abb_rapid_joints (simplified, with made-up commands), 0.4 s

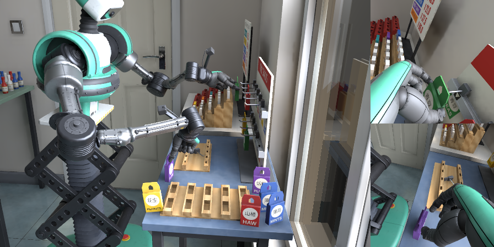R joints 40 54 -44 104 102 -80 -39, 367 -153 88, -41 7 -91, 16 99 0, 18, tips 15 23 125, 15 70 125, 7 44 74, -10 40 66, -21 39 60. L joints 46 31 -47 114 -20 -106 143, 583 206 254, 89 0 -46, 0 -100 0, 31, tips 14 -14 124, 15 -75 125, 6 -45 62, -10 -43 56, -22 -42 50. Torso joints 255. Base. Camera 527 -1213 583, -11 94 -33, 99 11 0
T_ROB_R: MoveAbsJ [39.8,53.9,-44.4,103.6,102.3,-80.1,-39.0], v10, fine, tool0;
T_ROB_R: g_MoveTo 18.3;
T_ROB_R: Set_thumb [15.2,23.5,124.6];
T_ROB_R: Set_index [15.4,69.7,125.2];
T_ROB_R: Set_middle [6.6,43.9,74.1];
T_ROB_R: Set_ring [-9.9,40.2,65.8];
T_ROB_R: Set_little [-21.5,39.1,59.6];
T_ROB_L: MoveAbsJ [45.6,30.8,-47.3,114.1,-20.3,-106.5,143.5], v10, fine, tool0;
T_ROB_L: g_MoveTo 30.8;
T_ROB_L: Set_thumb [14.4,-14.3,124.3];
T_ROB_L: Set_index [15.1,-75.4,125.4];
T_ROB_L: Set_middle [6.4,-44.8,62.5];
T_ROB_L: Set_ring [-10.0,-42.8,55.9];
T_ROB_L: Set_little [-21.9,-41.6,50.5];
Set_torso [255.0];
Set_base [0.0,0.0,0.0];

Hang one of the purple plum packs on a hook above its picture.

T_ROB_R: MoveAbsJ [39.7,53.9,-44.4,103.6,102.3,-80.1,-39.1], v10, fine, tool0;
T_ROB_R: g_MoveTo 28.0;
T_ROB_R: Set_thumb [15.3,15.5,124.6];
T_ROB_R: Set_index [15.4,78.7,125.1];
T_ROB_R: Set_middle [6.5,43.9,74.3];
T_ROB_R: Set_ring [-9.9,40.2,65.2];
T_ROB_R: Set_little [-21.1,39.1,59.0];
T_ROB_L: MoveAbsJ [46.1,29.6,-47.5,112.0,-20.7,-106.6,143.6], v30, fine, tool0;
T_ROB_L: g_MoveTo 15.7;
T_ROB_L: Set_thumb [15.2,-29.3,122.3];
T_ROB_L: Set_index [16.3,-60.9,123.2];
T_ROB_L: Set_middle [6.4,-44.8,62.4];
T_ROB_L: Set_ring [-10.1,-43.0,55.9];
T_ROB_L: Set_little [-21.5,-41.6,50.4];
Set_base [0.0,0.1,0.0];
